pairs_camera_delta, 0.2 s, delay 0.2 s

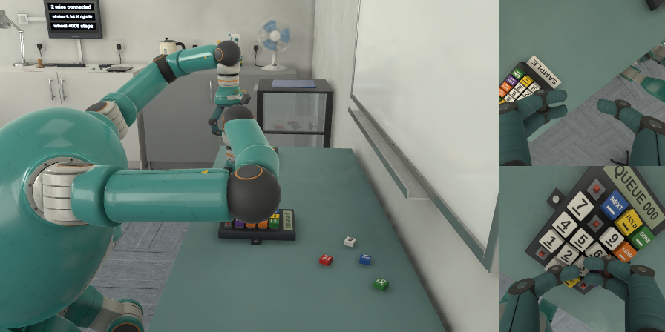R -22 120 1048, 1 94 35, 68 25 -69, 4, tips 0 -11 128, 12 10 129, -12 10 129. L -59 -95 1303, 0 94 35, -74 24 -63, 39, tips 0 29 130, 12 -27 131, -12 -27 131. Base. Camera 512, 0 -94 -35

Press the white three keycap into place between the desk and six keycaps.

R: position x=+1 y=+9 z=+3 rotation rx=-0.3 ry=-0.1 rz=+0.4 grip=-4 thumb thumb_x=+0 thumb_y=+3 thumb_z=-1 index index_x=+0 index_y=-2 index_z=+0 middle middle_x=+0 middle_y=-2 middle_z=+0 | L: position x=+1 y=+1 z=+0 rotation rx=+0.0 ry=+0.0 rz=+0.1 grip=-1 thumb thumb_x=+0 thumb_y=+0 thumb_z=+0 index index_x=+0 index_y=+0 index_z=+0 middle middle_x=+0 middle_y=+0 middle_z=+0 | base forward=+0 left=+0 turn_left=+0.0
